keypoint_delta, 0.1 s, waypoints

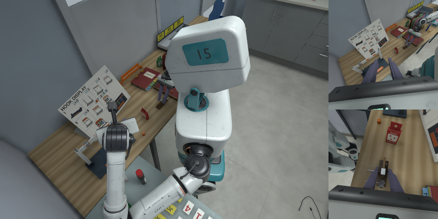R -65 971 825, -29 87 -41, -80 2 59, 36. L -213 595 390, -26 71 66, 93 0 36, 38. Base. Camera 1012, -4 79 61, 100 5 0

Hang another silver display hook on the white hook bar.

R500500500471501522529500479 L499500500501500500501500500 B500500500
